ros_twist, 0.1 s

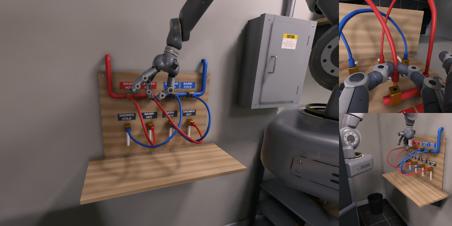R 622 -53 325, 21 27 -94, 48 81 34, 4, tips 0 -14 176, 30 94 177, 0 13 178, -30 94 177. Camera 111 442 435, 63 -73 -25, -75 -66 3

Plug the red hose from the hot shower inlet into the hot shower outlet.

twist: {linear: {x: 0.024, y: -0.014, z: 0.005}, angular: {x: 0.00, y: 0.00, z: 0.00}}
gripper: {position: 0.000}
thumb: {thumb_x: 0.000, thumb_y: 0.000, thumb_z: 0.000}
index: {index_x: 0.000, index_y: 0.000, index_z: 0.000}
middle: {middle_x: 0.000, middle_y: 0.000, middle_z: 0.000}
ring: {ring_x: 0.000, ring_y: 0.000, ring_z: 0.000}
